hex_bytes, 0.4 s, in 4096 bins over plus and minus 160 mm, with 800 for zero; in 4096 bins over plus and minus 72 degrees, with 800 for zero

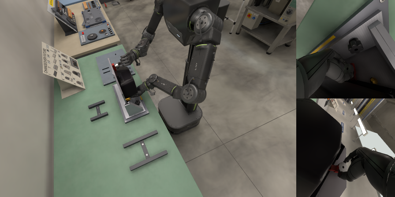R -231 521 609, -92 0 -38, 35 -41 -85, 14, tips 14 19 105, 15 55 105, 6 37 54, -8 33 49, -18 33 45. L -203 741 546, -92 -8 -37, 20 -94 -29, 13, tips 15 -21 104, 13 -57 105, 6 -37 55, -8 -34 50, -18 -33 45. Base. Camera 1701, -9 82 57, 99 11 0

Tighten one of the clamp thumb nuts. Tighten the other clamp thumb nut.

81A8077FA7FC8019A9FF38077A582A7EF85F83380080D7F380180B7EB7FB80D7F481080B8028048059C1FF98008008008008008008007F37EC8037F57EC7FC7F37F8800800800
